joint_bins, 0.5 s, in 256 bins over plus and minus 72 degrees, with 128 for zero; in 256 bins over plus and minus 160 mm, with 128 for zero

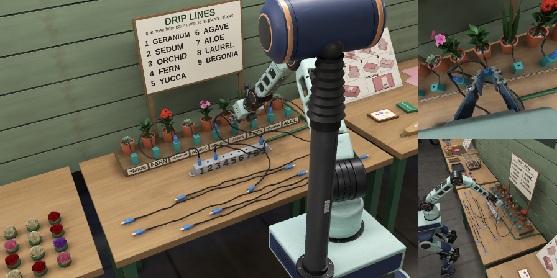R joints 14 45 12 93 -17 -2 5, 763 -44 108, 71 4 -70, 5 -100 -1, 23. Torso joints 330. Base. Camera -688 583 984, 81 -28 -52, -37 -93 -8

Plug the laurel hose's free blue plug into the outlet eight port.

131 121 130 135 128 129 128 40 128 128 128 128
